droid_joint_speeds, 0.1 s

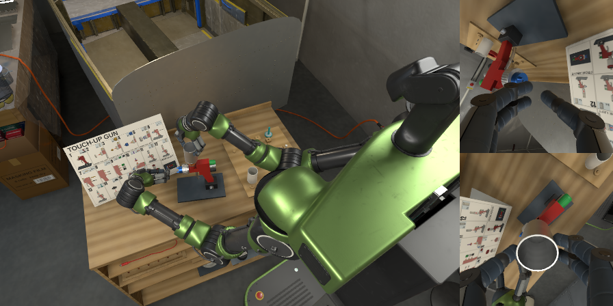R joints -43 46 80 -12 -82 -167, 599 225 1195, 8 3 -100, -89 -44 -8, 44, tips 0 -31 145, 12 30 146, -12 31 146. L joints 32 21 88 44 -75 -155, 632 344 1076, 27 -80 -54, 86 45 -25, 11, tips 0 15 146, 12 -13 146, -12 -13 147. Torso joints 736. Base. Camera -84 457 2066, 52 -32 -79, -53 -85 -1

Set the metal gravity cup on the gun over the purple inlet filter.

[0.02, 0.22, -0.37, 0.05, -0.12, -0.02, 0.77, 0.000, 0.000, 0.000, 0.000, 0.000, 0.000, 0.000, 0.000, 0.000, 0.00, -0.02, 0.03, 0.00, -0.01, 0.01, 0.91, 0.000, 0.000, 0.000, 0.000, 0.000, 0.000, 0.000, 0.000, 0.000, 0.000, 0.000, 0.000, 0.00]
